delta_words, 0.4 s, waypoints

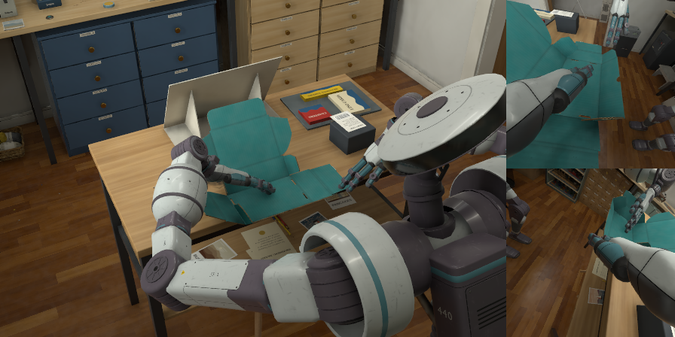R 379 1196 1449, 16 98 7, -93 17 -33, 35, tips 73 128 92, 38 177 119, 7 190 126. L -53 1211 1324, 29 80 -52, -68 -21 -70, 35, tips 73 -128 92, 38 -177 119, 6 -190 125. Base. Camera 2101, -2 62 78, 100 2 0

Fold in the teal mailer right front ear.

R left 41 down 14 near 37 tipnear 1 open 1t501500499i501500500m500500499 L left 4 down 10 near 3 tipnear 5 ccw 1 tipleft 3 close 15t500500500i499501501m480515512 B500500500
